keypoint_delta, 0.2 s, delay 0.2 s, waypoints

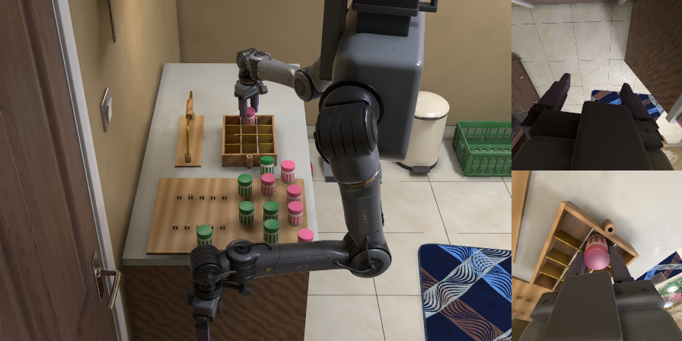R -18 1312 2010, 0 100 0, 69 0 72, 45. L -103 1281 1028, 0 100 0, 21 0 98, 94. Base. Camera 2253, 0 62 79, 100 -1 0

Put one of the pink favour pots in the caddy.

R500524500492500493508500509 L500499500 B500500501
